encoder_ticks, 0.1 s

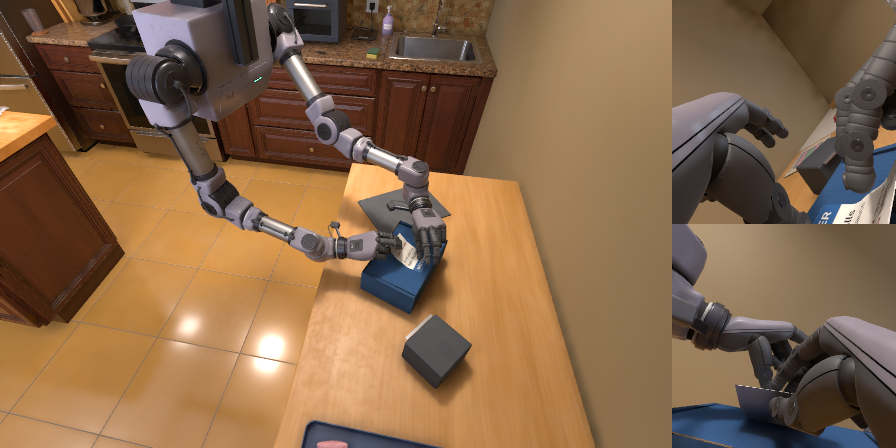R joints 3 -4 84 117 -24 -96, 588 -59 114, 73 54 -41, 55 -13 82, 6, tips 15 41 124, 22 62 126, 5 61 126, -12 43 56, -28 40 51. L joints 40 -12 46 72 -49 -86, 682 -77 131, 38 -59 -71, -38 60 -70, 90, tips 15 5 125, 25 -100 125, 5 -100 125, -11 -40 66, -27 -38 59. Torso joints 620. Base. Camera 739 -720 858, -32 63 -71, 89 46 0
2082,2005,3006,3382,1773,955,6,15,41,124,22,62,126,5,61,126,-12,43,56,-28,40,51,2502,1907,2577,2866,1490,1064,90,15,5,125,25,-100,125,5,-100,125,-11,-40,66,-27,-38,59,620,0,0,2048

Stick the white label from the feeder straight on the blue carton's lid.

2080,2004,3009,3379,1773,958,6,15,40,123,22,60,126,5,61,126,-12,42,56,-28,41,51,2499,1911,2569,2883,1490,1045,96,13,14,122,25,-100,125,5,-100,125,-11,-40,65,-27,-38,59,619,0,0,2048
